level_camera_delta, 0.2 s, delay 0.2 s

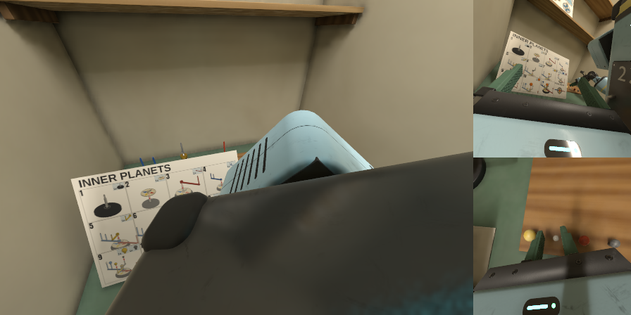R 160 490 504, -35 76 54, 83 -1 56, 32. L -184 372 -52, 2 -29 96, 98 -18 -7, 110. Base. Head -80 37. Camera 553, 0 60 80, 100 0 0

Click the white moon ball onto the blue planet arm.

R500502500500500500500 L500500500 B500500500
